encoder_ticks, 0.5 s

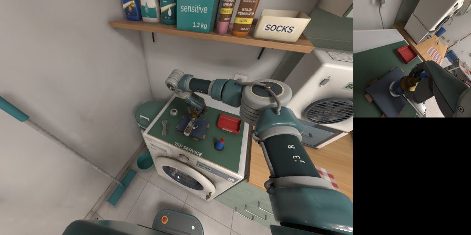R joints 93 2 -105 64 -101 108 -35, 598 7 138, 0 0 -100, 10 -100 0, 40, tips 15 20 124, 23 75 125, 6 75 125, -10 40 60, -21 40 55. Torso joints 744. Base. Head 12 48. Camera 132 15 603, 65 13 -75, 20 -98 0
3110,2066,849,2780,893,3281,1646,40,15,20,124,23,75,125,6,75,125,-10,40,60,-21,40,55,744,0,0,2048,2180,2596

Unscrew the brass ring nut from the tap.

3181,2259,785,3124,682,2932,1189,25,17,45,118,22,61,122,6,63,122,-10,42,57,-21,41,51,744,0,0,2048,2179,2596
